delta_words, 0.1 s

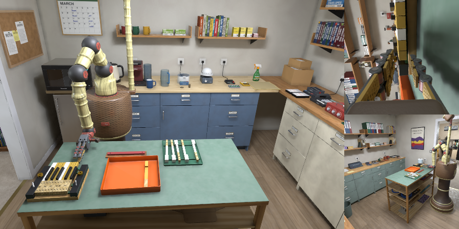R -537 808 1090, 9 10 -99, 0 100 10, 30. Base. Camera 853, 1 42 91, 100 -2 0

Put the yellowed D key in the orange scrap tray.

R right 1 down 1 near 1 tipaway 0 B500500500
